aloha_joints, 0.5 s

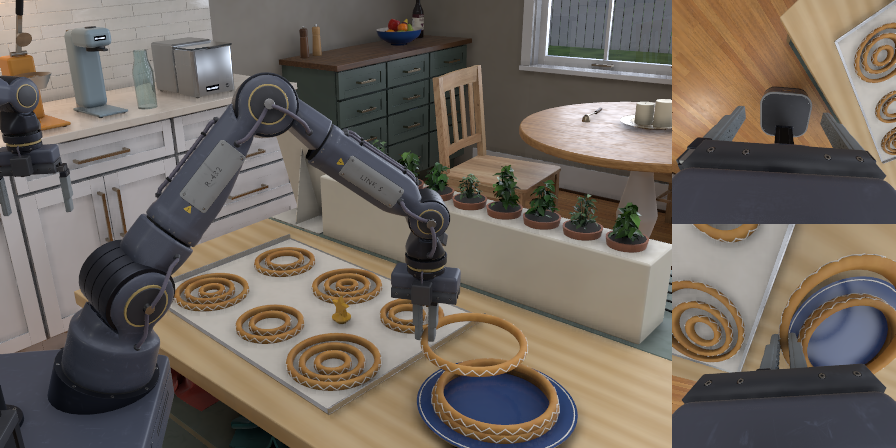R joints 51 29 -38 85 19 53 -70, 157 -671 96, 0 0 -100, -38 -93 0, 12. L joints -34 28 -6 88 -15 74 34, 443 49 275, 0 0 -100, 0 -100 0, 110. Torso joints 503. Base. Camera -877 -462 728, 93 -5 -37, -8 -100 -4
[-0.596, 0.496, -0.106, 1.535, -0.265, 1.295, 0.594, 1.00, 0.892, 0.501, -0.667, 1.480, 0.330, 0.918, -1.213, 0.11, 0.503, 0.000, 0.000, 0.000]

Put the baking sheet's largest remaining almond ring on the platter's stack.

[-0.595, 0.497, -0.106, 1.535, -0.266, 1.294, 0.594, 1.00, 1.055, 0.558, -0.654, 1.432, 0.415, 0.916, -1.250, 0.00, 0.503, 0.000, 0.000, 0.000]
